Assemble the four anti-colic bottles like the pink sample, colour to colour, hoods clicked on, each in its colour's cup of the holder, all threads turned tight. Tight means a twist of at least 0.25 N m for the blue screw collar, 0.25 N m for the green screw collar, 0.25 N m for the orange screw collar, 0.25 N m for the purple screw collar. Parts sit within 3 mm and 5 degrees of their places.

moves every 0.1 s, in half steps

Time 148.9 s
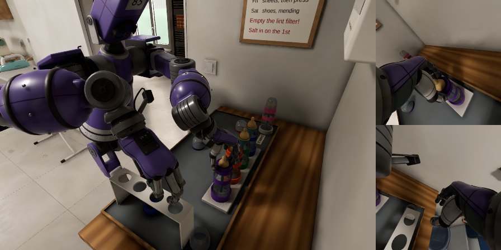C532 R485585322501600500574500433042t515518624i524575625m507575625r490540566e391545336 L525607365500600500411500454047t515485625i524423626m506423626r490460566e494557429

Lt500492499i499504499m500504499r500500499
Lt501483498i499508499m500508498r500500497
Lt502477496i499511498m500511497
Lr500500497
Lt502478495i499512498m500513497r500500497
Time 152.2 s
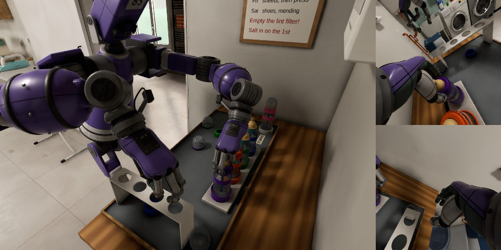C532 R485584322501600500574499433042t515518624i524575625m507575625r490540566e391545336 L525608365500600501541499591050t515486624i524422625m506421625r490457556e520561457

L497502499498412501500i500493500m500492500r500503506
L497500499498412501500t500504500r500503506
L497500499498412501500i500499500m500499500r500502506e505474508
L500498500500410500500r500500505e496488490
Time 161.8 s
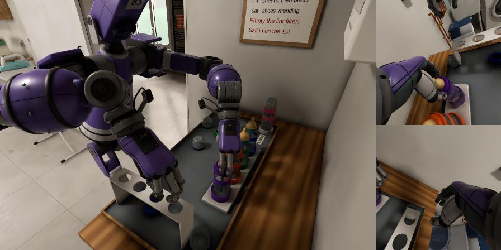C532 R485585322501600500574500433042t515518624i524575625m507575625r490540566e391545336 L525609365501600498507502600043t518482624i524425625m506423624r490458556e523564463

L499540503506546501500
L497540502506540501500
L497538502506532501500
L496538505507522500500
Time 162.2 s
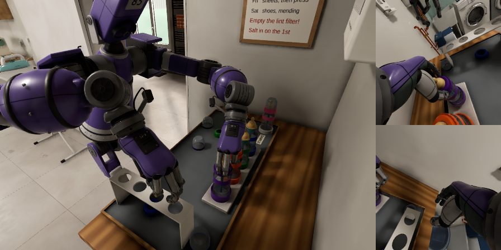C532 R485585322501600500574500433042t515518624i524575625m507575625r490540566e391545336 L525609365500600497530502595043t522482624i524424625m505424624r490458556e520566459

R502502496 L501502497500494500500
hold
hold
Lt502461487i497520496r500499500
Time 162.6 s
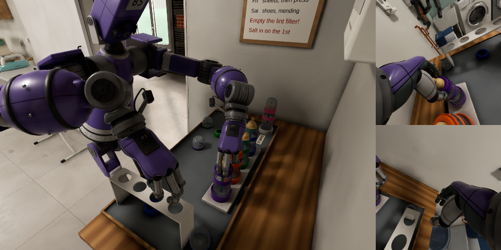C532 R485585322501600500574500433042t515518624i524575625m507575625r490540566e391546336 L525609364500600498529502596043t518481624i525424625m506423626r490458556e521566460

hold
hold
Lt502475494i498512498m500513496
L502504499t500496500i500502500m500502500
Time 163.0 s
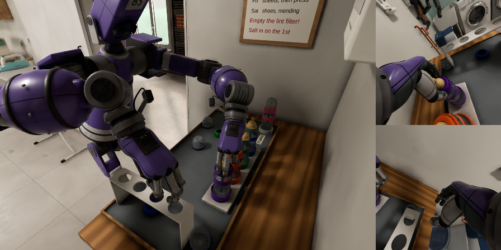C532 R485585322501600500574499433042t515518624i524575625m507575625r490540566e391545336 L525609364500600498530502595043t519482624i525424625m506423626r490457556e521566460

Lt500501500i500499500m500499500r500501500
Lt499501500i500499500m500498500
Lt499501500i500498500m500497500
Lt499502500i500498500m500496500
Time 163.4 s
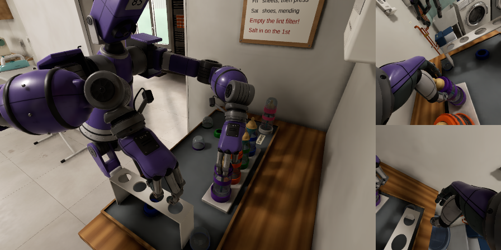C532 R485585322501600500574500433042t515518624i524575625m507575625r490540566e391545336 L525609364500600498530502595048t519484624i525422625m506421626r490458556e521566460

Lt498508500i500492500m500493500r500501503
Lt497510500r500501505
Lt496509500i499496500m500497500r500501507
Lt498502500r500501506
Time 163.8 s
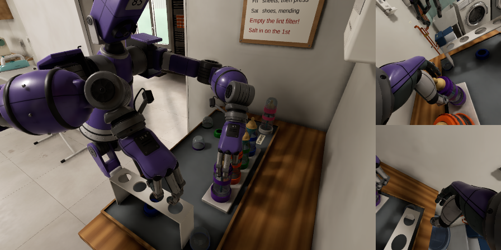C532 R485585322501600500574500433042t515518624i524575625m507575625r490540566e391545336 L525609364500600498530502595064t516494624i525415625m506415626r490459561e521566460

Lt499498500r500501505
L500500500
hold
L500500500
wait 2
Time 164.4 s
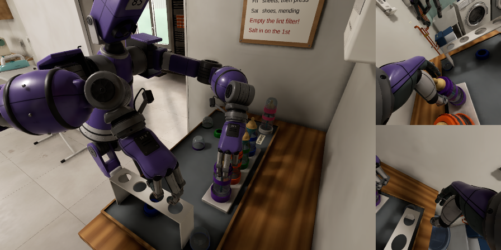C532 R485585322501600500574500433042t515518624i524575625m507575625r490540566e391545336 L525609364500600497530502595061t515492624i524415625m506415626r490460566e521566460

L500492500
L500472500
L499448503t500504500i500495500m500496500
L501424509500496500500m500495500
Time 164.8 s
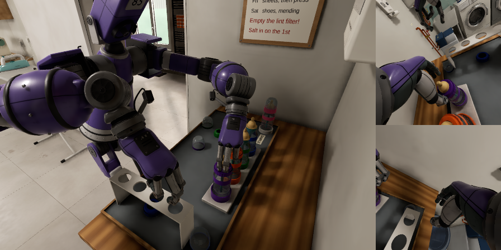C532 R485585322501600500574500433042t515518624i524575625m507575625r490540566e391545336 L525602365500600498530502596065t515493624i524413625m506413626r490460566e521563460

L503418531500488500500t500504500e519452533
L509436573500474500500
L514468612501458502500
L516498630501448502500
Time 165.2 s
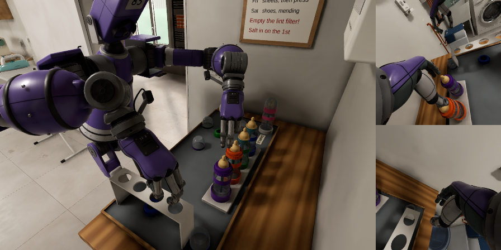C532 R485585322501600500574500433042t515518624i524575625m507575625r490540566e391545336 L527591381501600498507502600070t515496624i524411625m506410626r490460566e527556475

L514514629501444502500
L511522621501444502500
L513526617503440501500e497498614
L513526613504440502500e491498601
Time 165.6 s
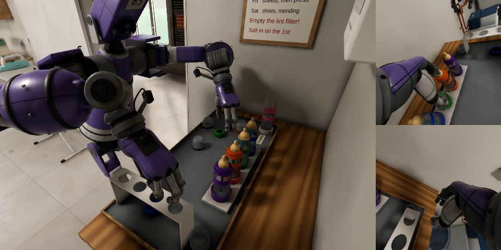C532 R485585322501600500574500433042t515518624i524575625m507575625r490540566e391545336 L530595406502600498466502594070t515496624i524411625m506410626r490460566e529556502

L514526612501440502500e484500593
L511526607501442502500
L512524608501440502500
L512530608502440503500
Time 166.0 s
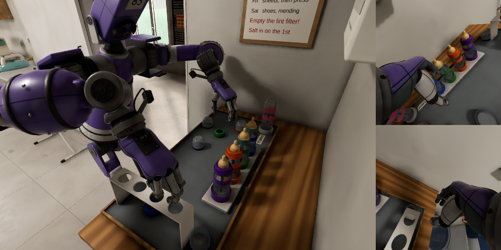C532 R485585322501600500574500433042t515518624i524575625m507575625r490540566e391545336 L533600429501600499431502572070t515496624i524411625m506410626r490460566e525557521

L513538606501440502500
L513552606503438501500
L511568600503440501500
L511586588501442502500
